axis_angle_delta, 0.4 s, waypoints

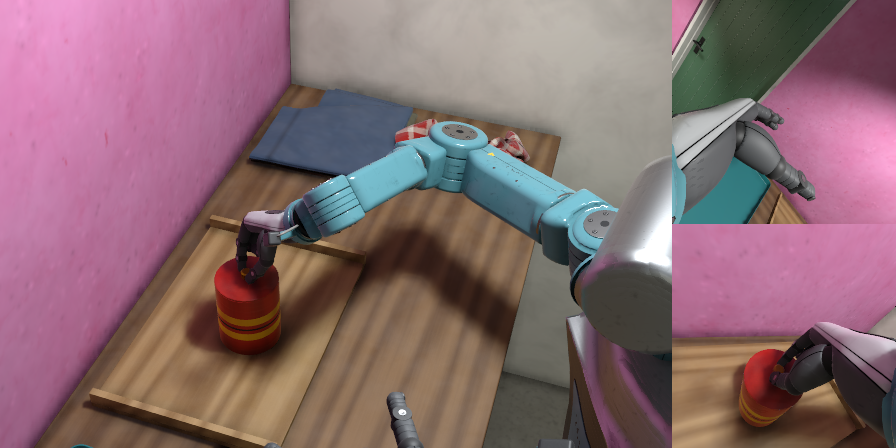R 594 -359 950, 33 15 -93, 48 -88 3, 3, tips 17 36 123, 16 63 125, 7 45 63. L 487 182 1281, 43 -90 -5, -90 -43 3, 96, tips 15 12 123, 21 -106 124, 4 -106 125. Base. Camera 517 633 1906, -4 -75 -66, -100 4 1

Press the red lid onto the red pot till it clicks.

right position: 0.3 -0.1 0.3; rotation: -0.37 0.93 -0.08 1.3; gripper: 0.0; thumb: -0.1 0.7 -0.2; index: 0.1 -1.0 -0.3; middle: 0.0 0.0 0.0
left position: 0.3 -0.2 0.0; rotation: 0.55 0.83 0.00 0.2
base: 0.0 0.0 0.0
